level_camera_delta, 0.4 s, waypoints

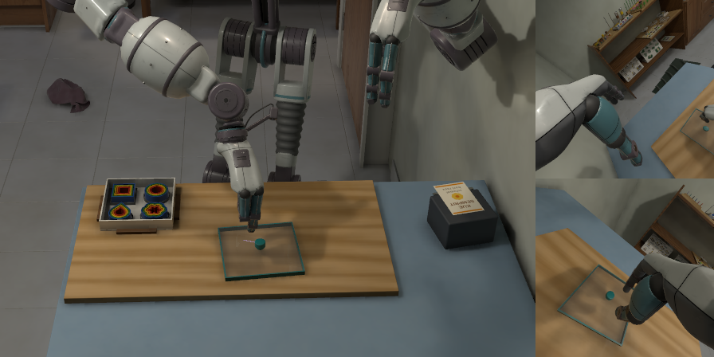R -31 1193 1525, 0 100 0, 19 0 -98, 21, tips 21 29 154, 23 87 155, 8 54 93. L 220 799 1439, 0 100 0, 27 0 96, 119, tips 21 13 152, 30 -130 154, 6 -130 154. Base. Camera 2077, 1 58 81, 100 -1 0

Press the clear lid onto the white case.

R526526484500499499499t500500500i499500500m501500500 L499499500 B500500500
